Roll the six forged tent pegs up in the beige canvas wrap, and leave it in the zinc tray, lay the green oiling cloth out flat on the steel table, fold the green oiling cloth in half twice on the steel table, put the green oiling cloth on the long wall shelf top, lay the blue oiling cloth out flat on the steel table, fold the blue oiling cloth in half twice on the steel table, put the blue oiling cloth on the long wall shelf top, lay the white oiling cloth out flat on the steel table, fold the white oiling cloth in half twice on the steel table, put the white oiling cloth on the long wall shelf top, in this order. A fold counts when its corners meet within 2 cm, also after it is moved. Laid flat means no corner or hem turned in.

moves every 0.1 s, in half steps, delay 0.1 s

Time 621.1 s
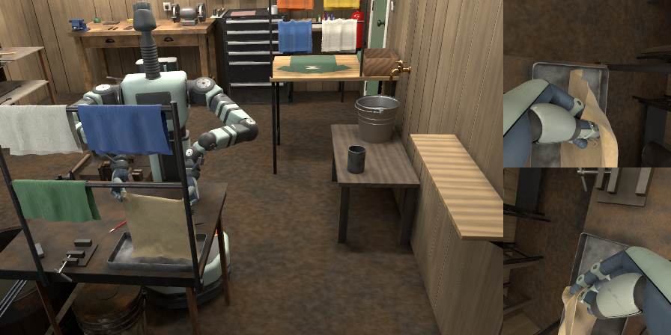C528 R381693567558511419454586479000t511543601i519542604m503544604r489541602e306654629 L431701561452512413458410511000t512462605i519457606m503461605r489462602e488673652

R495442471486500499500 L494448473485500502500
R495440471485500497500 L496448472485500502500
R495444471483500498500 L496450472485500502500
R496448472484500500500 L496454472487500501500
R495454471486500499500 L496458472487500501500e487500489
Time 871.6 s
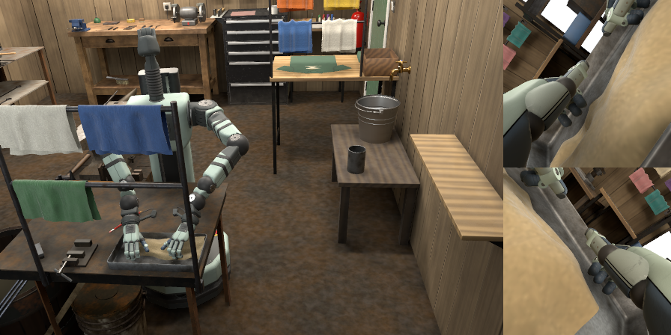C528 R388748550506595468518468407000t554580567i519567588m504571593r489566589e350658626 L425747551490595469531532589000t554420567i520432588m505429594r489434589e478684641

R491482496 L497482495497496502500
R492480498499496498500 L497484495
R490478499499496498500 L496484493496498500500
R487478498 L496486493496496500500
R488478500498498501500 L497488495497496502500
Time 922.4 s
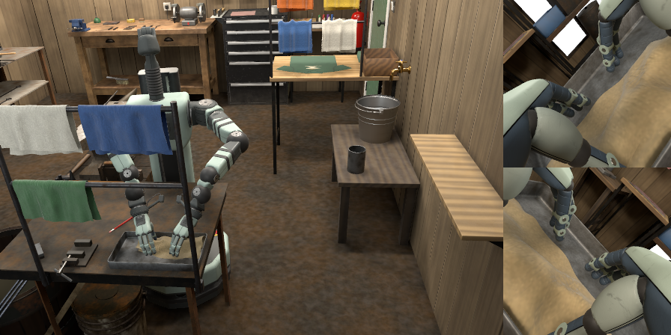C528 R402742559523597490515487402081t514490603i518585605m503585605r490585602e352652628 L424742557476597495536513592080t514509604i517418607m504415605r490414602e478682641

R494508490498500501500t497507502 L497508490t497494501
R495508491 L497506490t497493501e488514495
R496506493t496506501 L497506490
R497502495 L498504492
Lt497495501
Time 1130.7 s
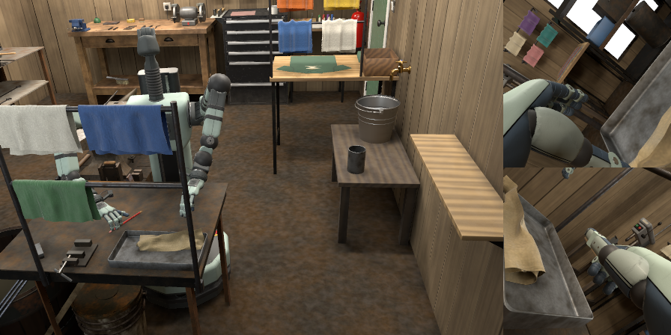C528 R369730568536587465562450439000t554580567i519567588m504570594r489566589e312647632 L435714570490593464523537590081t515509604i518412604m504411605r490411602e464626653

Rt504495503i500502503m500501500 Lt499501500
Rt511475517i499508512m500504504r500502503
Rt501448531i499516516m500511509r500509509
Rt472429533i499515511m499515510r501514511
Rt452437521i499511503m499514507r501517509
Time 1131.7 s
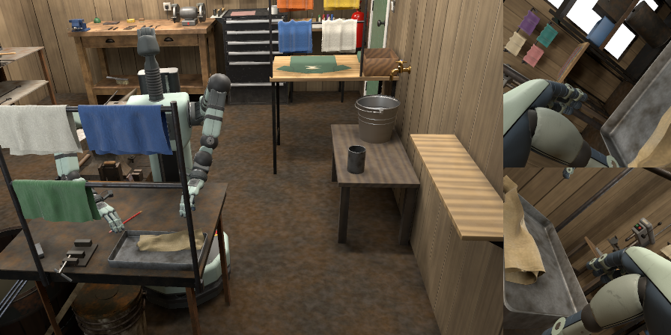C528 R369730568536587465562450439081t517490604i518588605m503590605r490590602e312647632 L435715570490593464523537590081t513511603i518411604m504411605r490410602e464626653

R501494502503504494500t498501500i501500500m500498500r500499500 L498494501498498505500i500501501m500501501r500501500
R502488499506508490500i501500500m500499500 L495490498498496513500r500501500
R501482497509512483500i500499500 L490486499496494521500t500498501i500503501m500503500r500503500
R502476495512516477500t500501501m500498500r500498500 L487482498495492528500m500502500r500502500
R503472494513518474500t500503501m500499500r500499500 L485480497495490532500t500497501m499500500
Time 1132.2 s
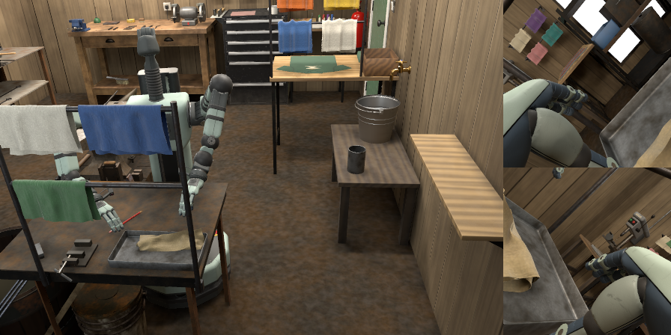C528 R369727567542584467552448433081t513491603i518585606m503588605r490588602e309647633 L433712570481591462515541590081t513509604i518413605m504413605r490413602e467628653

R503468494514520472500i500501500m500498500r500498500 L485478497495490532500i500501501m499500500r500501500
R503468494514520472500t500501500i500503499m500499500 L485480497495490532500t500498501i500502501m500501500
R503468494513518470500t500501500i500501499m500501500r500497500 L486480496495490535500i500502501m500499500r500502500
R503468494513516470500t500505501m500499500r500497500 L486480496496492537500t500492502i500504501m500501500r500503500
R503466494513514470500t500499500i500503499m500499500r500499500 L485480494497492536500t499498500i500499500m500502500
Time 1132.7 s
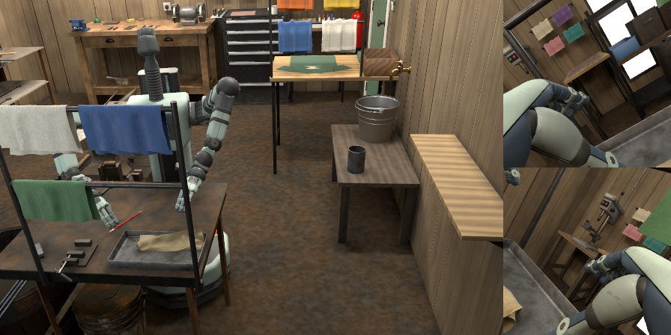C528 R370719565559575469525447419079t513493604i518582606m503587605r490585602e305648635 L428707568458579456493545589079t513506605i518416606m503413605r490415602e474632653

R503464494513514470500t500501500i500502499m500496500r500497500 L485480494497492536500t499498499i500500499m500504499r500503500
R502466495512514468500t500502500i500501499m500495500 L486480496497492536500i500499499m500505500
R502464495510514469500t500504500i500500499m500495500r500497500 L486480499498492538500t500499499i500500499m500505500r500503500
R502460495510514469500i500502499 L487478498498492538500t500499500i500498499
R503452494510512469500t500503500m500497500r500498500 L487478498497492536500t500498500i500497498m500503500r500502500
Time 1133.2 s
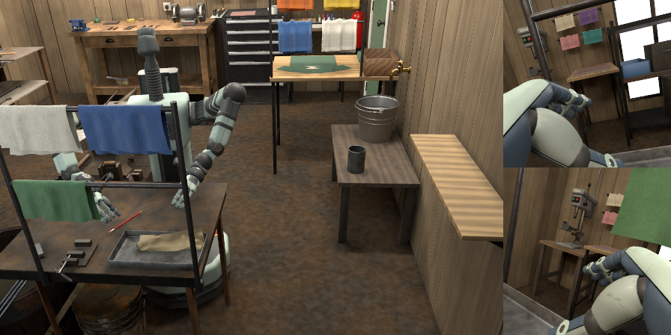C528 R371710563573561468502452412071t513497605i517579607m503582605r490582602e301649636 L424702566439563452473541587070t512502604i518420607m503418605r490418602e478636653

R503452494510510469500i500505499 L489478497499492535500t500495500i500494498m500501500r500502500
R502456495509510467500t500506501i500504499m500498500r500498500 L489478497500492537500t500489501i500497499m500502500
R502470495509510467500t499499500i500507498r499499500 L490484499500492537500t500499500i500494498m500502500r500502500
R502484495510510469500t499501499i500501499m500497500r499497500 L490494499500492537500t500501500i500498498m500503500r500502500
R502494495508510470500t500501499i500496499 L490498499500492537500i500502498
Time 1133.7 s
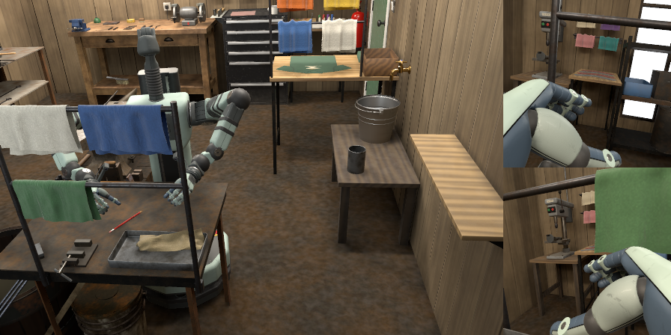C528 R372698561584540464480463409067t513502605i517584606m503578605r490579602e298649638 L420696565425540446455529584061t513495605i518420607m503422605r490421602e482642651

R502498495510508469500m500497500r500497500 L492500498500490537500t500499500i500501499m500501500
R500502496510508469500t500502500i500496500 L492502498500490537500t500491500i500497499m500502500
R501502497510508469500t500502500i500495500m500498500r500498500 L492502498499492535500t500498500i500496499m500502500r499503500e502544483
R501502497510508469500t500504500i500498500m500499500 L493502499499492535500i500501499m500502500
R500502496510506469500t500511500i500494501m500497500r500498500 L495502498500490537500t500502500i500505500m500503500r500503500
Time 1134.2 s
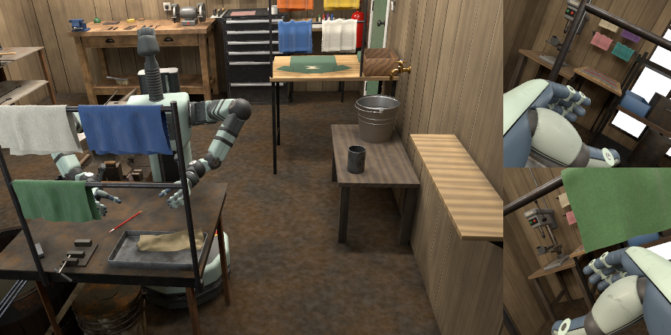C528 R373698559590518460464480409060t513503604i517578605m503575605r489576602e297656636 L418695564421514440441510580058t513492605i517419606m503425605r490423602e483652647

R500502496510506469500t500501500i500498500m500498500 L493502499500490537500i500504500m500502500
R499502498511508471500t500502500r500497500 L493502499500490537500t500499500i500505500m500502500r500502500
R499500498513508470500t500497500i500498500m500499500r500498500 L496502500500490537500
R499500498513506470500t500499500i501500500 L496502500500490537500t500498500i500504500m500502500r500502500
R501500497511506471500i500497500m500498500r500499500 L496504500501490534500i500501500m500501500r500502500
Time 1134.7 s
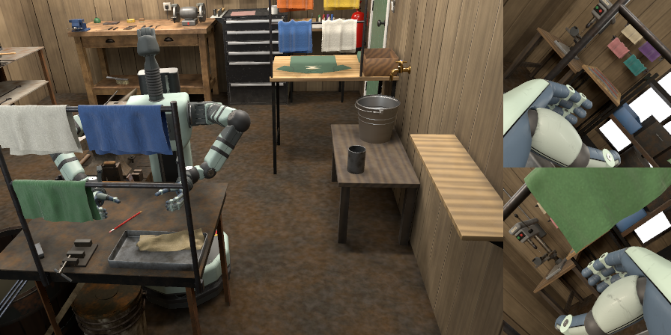C528 R372698557589495455455503411052t513508605i517573606m503572605r489572602e298663634 L416695563427486433434486574054t512493605i517426605m503428605r489427602e480663642

R500502496513506470500t500505500i500499500m500499500r500498500 L496502500501488534500t501492500i500504500m500503500r500502500
R501502497513506470500t500501500i500501500r500499500 L496502500502488536500t500499500i500502500m500502500r500502500
R499500498511508471500t500501500i500498500m500497500r500498500 L496502500500490537500t500499500r500502500
R499500498512508473500t500504500m500498500r500498500 L497500502499488535500t500493499i500505500m500504500
R499500498513508470500t501512499i500493500m500497500r500497500 L497500502501486534500t500499500i500502500m500502500r500502500
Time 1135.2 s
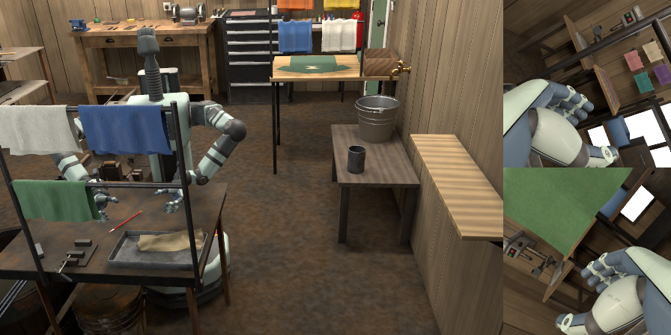C528 R372698555583478449453524415049t513510605i518572606m503571605r489571602e298668633 L416695562441467426435465568048t513490605i517429605m503430605r489430602e476669640

R499502498513508470500t500501500i500499500e500524496 L497500502501486534500t500498500i500502500
R499500498511508471500i500498500m500498500r500498500 L497500502501486534500t500502500i500501500m500501500r500502500
R499500498512508473500 L499500503501484534500
R499500498512508473500t500499500m500499500 L499500503501484534500t500501500
R499500498512508473500t500502500r500499500 L499498503502486531500i500501500r500501500
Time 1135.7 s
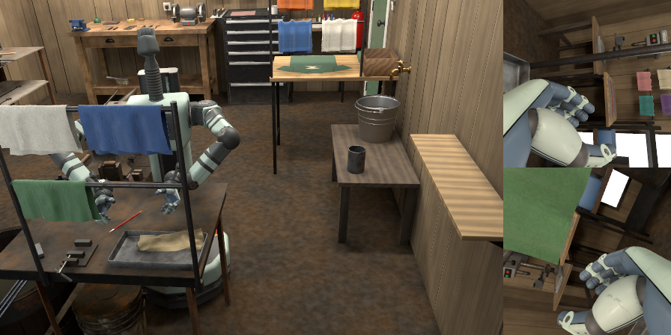C528 R371698554571463440457545422043t513512605i517568606m503567605r489567602e299672632 L416695561464453419441444559042t513488604i517433605m503433605r490432602e470676636

R500500500510506476500t500507499i500497499m500498499 L499500503502488529500t500499500m500501500
R500500500506504483500t499500500i500499500m500499500 L499500503500492521500t500497500i500502500r500501500
R499500503504504491500t500498500i500499500 L500500504500494512500t500499500i500501500
R499498503502502495500 L502498503499498507500
hold
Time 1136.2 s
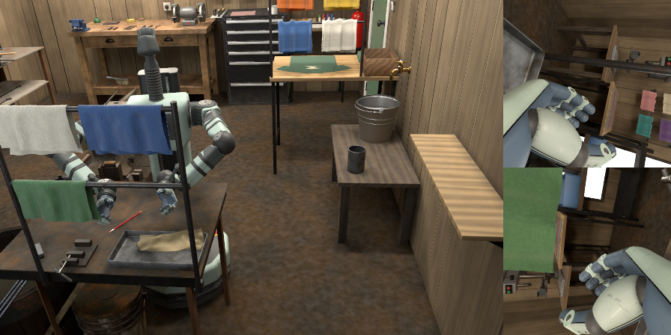C528 R370698553559456433463559428040t512514604i517566605m503566605r489567602e299675632 L416696561484448416450431552040t513486604i517434605m503434605r490433602e465679635

R501498502500500500500 L502498503500500500500
hold
hold
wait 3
L501498506
hold
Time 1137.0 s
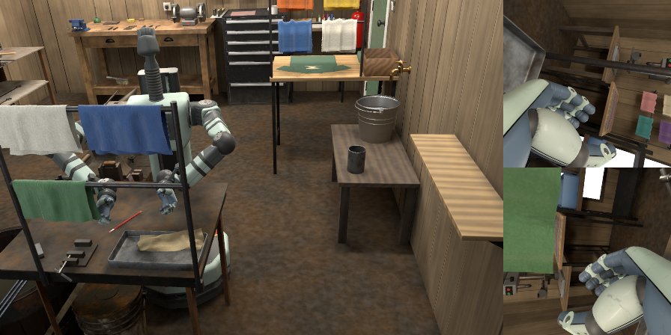C528 R370698553559455433463559428040t513513604i517566605m503566605r489567602e299675632 L417695561484448416450431552040t513487604i517434605m503434605r490433602e466679635

hold
hold
B500500497
B500500485
B500500468
B500500451
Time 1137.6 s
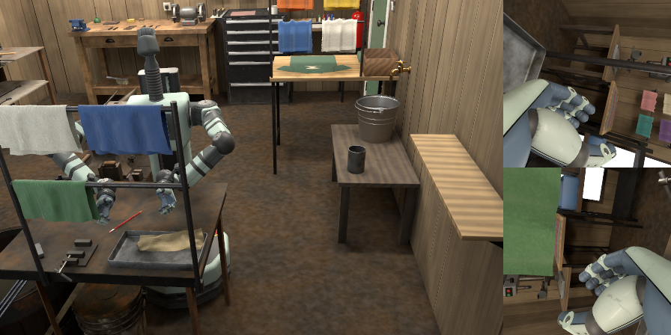C528 R368698553558455432462559429040t513513604i517566605m503566605r489567602e298675634 L414695561483448416451431553040t513487604i517434605m503434605r490433602e464679634

B500500441
B500500438
B500500442
B500500453
L504500502 B500500469
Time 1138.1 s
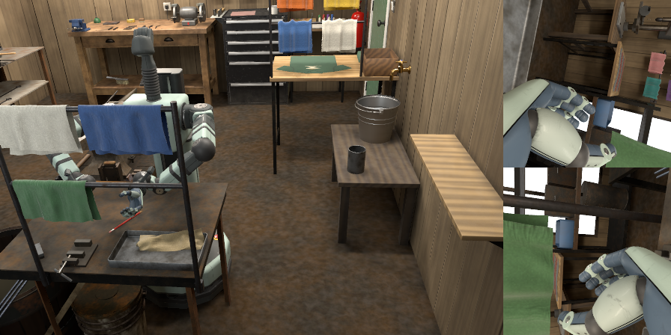C528 R334698561543455421448559438040t513513604i517566605m503566605r489567602e283675654 L381695559466448422463431562040t513487604i517434605m503434605r490433602e445679620

B500500487
hold
hold
hold
hold
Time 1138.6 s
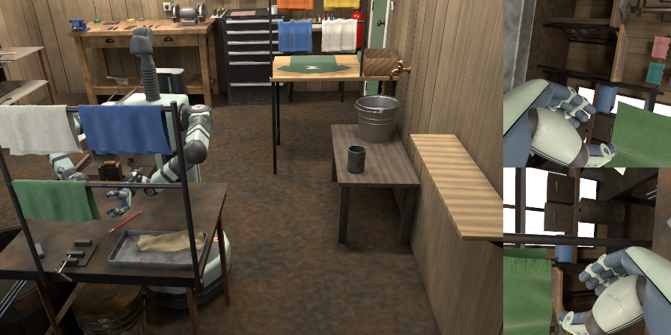C528 R326698564538455419445559441040t513513604i517566605m503566605r489567602e279675660 L373695559462448424467431564040t513487604i517434605m503434605r490434602e440679617

R501498502
R502498496 L499498498
R503496489 L495498491
R506496478 L488500479
R508494470 L482500469
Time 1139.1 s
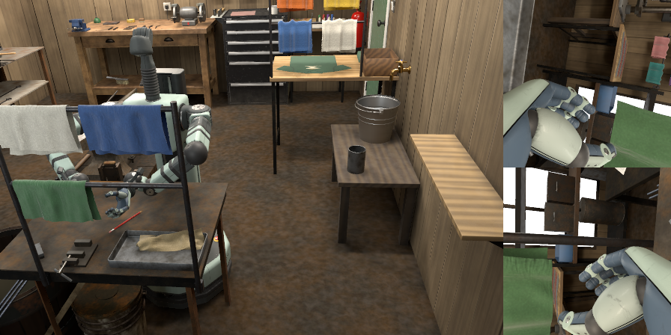C528 R326697562538455419445559441040t513513604i517566605m503566605r489567602e280675658 L371695558461448424467431564040t513487604i517434605m503434605r490434602e440683617

R508492461 L481498462
R506490458 L481496458
R504490459 L487496457
R501492461 L493498460
R498492460 L494496462
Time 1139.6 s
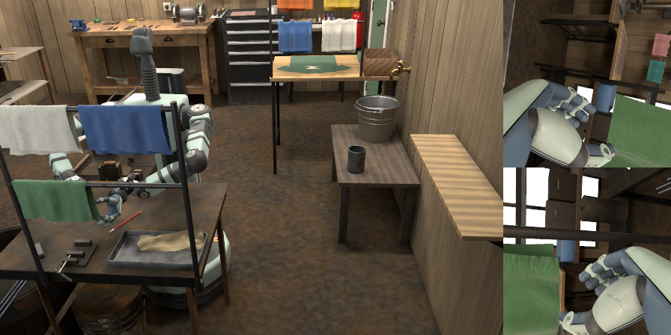C528 R327696552538455419445559441040t513513604i517566605m503566605r489567602e284675655 L367695547462448424466431564040t513487604i517434605m503434605r490434602e439690618

R496494461 L496496461
R495494464 L497494463
R497494467 L497494467
R499492473 L500492475
R499492482 L500492484
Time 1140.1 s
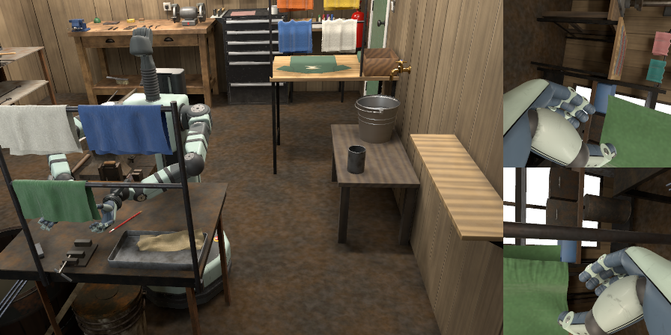C528 R326694541538455419445559441040t513513604i517566605m503566605r489567602e291676650 L365694536462448424467431564040t513487604i517434605m503434605r490434602e435693619

R501488493 L501488493
R502486499 L500484500
R502482503 L502480503
R501482506 L503482505
R500484509 L503484510
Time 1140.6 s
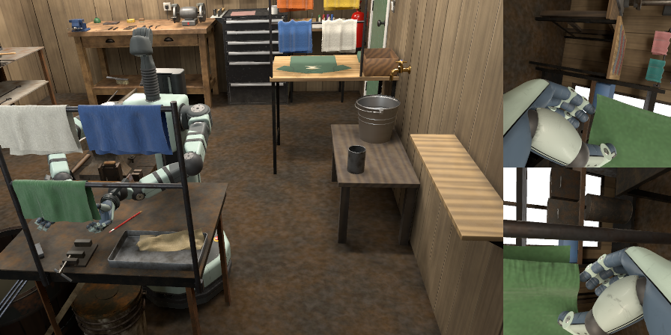C528 R326692539538455419445559441040t513513604i517566605m503566605r489567602e291675650 L365691534462448424467431564040t513487604i517434605m503434605r490434602e434692619

R501488513 L503488514
R503490521 L503490521
R506492527t500501500i500499500m500498500r500498500 L503492526t500499500i500502500m500502500r500502500
R504490523t500505500i500497500r500495500 L504492523t500496500i500503500r500505500
R501490518t500501500i500499500r500499500 L503492517t500499500i500502500r500501500
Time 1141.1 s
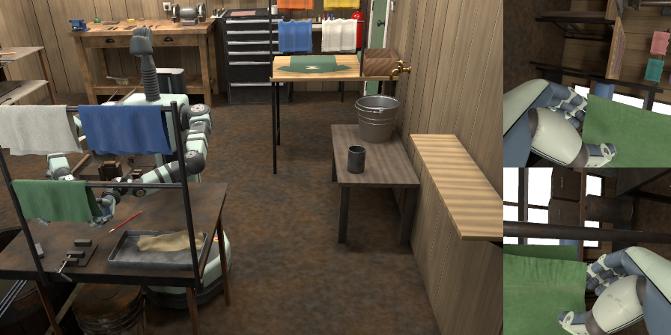C528 R326689543538455419445559441040t513513604i517565605m503566605r489566602e288673652 L366688538461448424467431564040t513487604i517434605m503435605r490434602e437691618

R501492513t500501500i500499500r500497500 L502490512t500499500r500503500
R499492510t500508499i500495499m500497499r500495500 L504490511t500492499i500505499m500503499r500505500
R499490507t500501500i500499500m500498500r500499500 L505492509t500499500i500502500m500501500r500501500
R501490506t500502500i500497500m500496500r500498500 L504492507m500501500r500502500
R500492504t500505499i500497500m500498500r500496500 Lt500494499i500504500m500502500r500504500
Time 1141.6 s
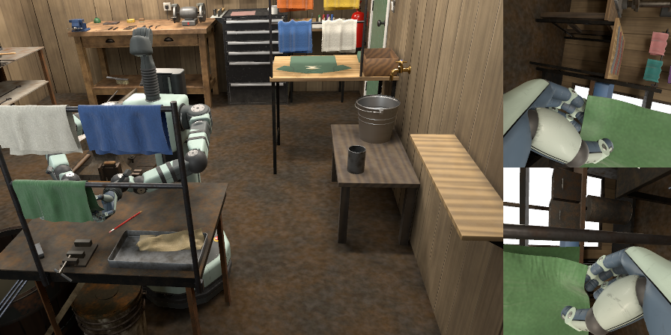C528 R326687546538455419445559441031t513519604i517561605m504562605r489561602e286671654 L366686541461448424467431564031t513481604i517439605m504438605r490439602e439689618

Rt500500501i500499500m500499500r500499500 Lt500499500i500501500m500501500r500501500
Rt500504500i500498500m500498500r500498500 Lt500497500i500502500m500501500r500501500
Rt500498500i501500500m500499500r500502500 Lt500502500i500499500m500502500r500498500
Rr500501500
Rt500498500i500501500 Lt500502500
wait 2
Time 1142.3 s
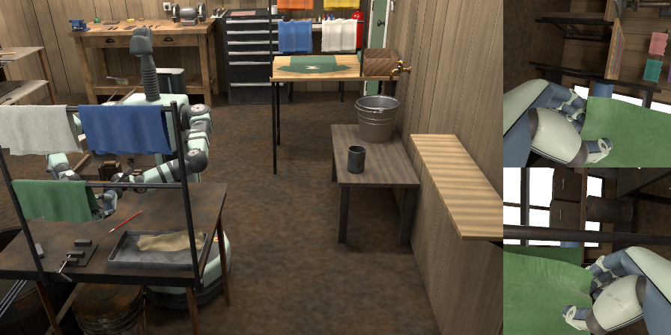C528 R326686546538455419445559441027t513519604i518559605m504559605r489560602e285671654 L366686541461448424467431564028t513481604i517440605m504441605r490440602e439689618

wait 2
R499500503t500501500i500499500m500499500r500498500 L503498501t500499500i500501500m500501500r500501500
R498500501t500504500i500496500m500496500r500496500 L503500501t500496500i500504500m500504500r500504500
R497500499r500496500 L504502500i500505500r500505500
R497500499i500499500m500499500r500495500 L504502500t500496500i500505500m500504500r500505500
R498502501t501511497i500494499m500497499r500495500 L504502500t500497500i500504500m500504500r500504500
